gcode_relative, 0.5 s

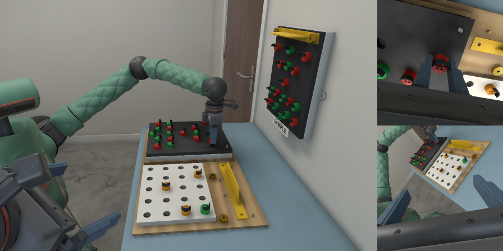R 493 -567 310, 43 81 -40, 73 -57 -37, 110. L 809 16 87, 0 0 -100, -3 -100 0, 26. Base. Camera 617 -887 561, 9 91 -41, 99 -10 1

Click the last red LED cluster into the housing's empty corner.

T1 G91 G1 X-1.2 Y-0.3 Z0.5
T2 G91 G1 X-0.4 Y0.0 Z-27.9 A0.1 B-0.1 C-0.5 S14.2
